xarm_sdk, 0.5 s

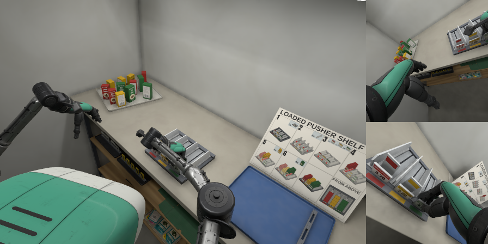R 608 48 69, -4 -19 -98, 95 -30 2, 0, tips 16 37 124, 23 53 126, 7 52 126, -10 43 56, -22 42 51. L 481 377 228, 0 0 -100, -100 0 0, 96, tips 15 12 123, 21 -106 124, 4 -106 125, -12 -107 122, -28 -104 102. Base. Camera 26 -213 772, 74 30 -60, 42 -91 6
right.set_servo_cartesian([608.4, 48.3, 68.9, 178.9, 11.4, 72.2])
right.set_gripper_position(3)
right.move_thumb(15.5, 37.4, 124.4)
right.move_index(23.4, 53.2, 125.8)
right.move_middle(6.6, 52.2, 125.7)
right.move_ring(-9.9, 42.9, 55.8)
right.move_little(-21.8, 41.6, 50.6)
left.set_servo_cartesian([480.8, 377.4, 227.6, 180.0, 0.0, -90.0])
left.set_gripper_position(850)
left.move_thumb(15.1, 12.0, 123.1)
left.move_index(21.1, -105.7, 124.2)
left.move_middle(4.0, -106.2, 125.3)
left.move_ring(-12.5, -106.9, 121.5)
left.move_little(-28.1, -104.4, 102.2)
base.move(0.0, 0.0, 0.0)

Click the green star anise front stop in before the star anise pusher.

right.set_servo_cartesian([608.2, 47.3, 66.5, 178.8, 4.2, 72.1])
right.set_gripper_position(0)
right.move_thumb(19.6, 71.2, 107.2)
right.move_index(19.4, 36.2, 117.8)
right.move_middle(4.2, 35.8, 115.5)
right.move_ring(-9.9, 42.8, 55.5)
right.move_little(-21.8, 41.6, 51.6)
left.set_servo_cartesian([481.3, 377.2, 227.4, 180.0, 0.0, -90.0])
base.move(-0.1, 0.0, 0.0)
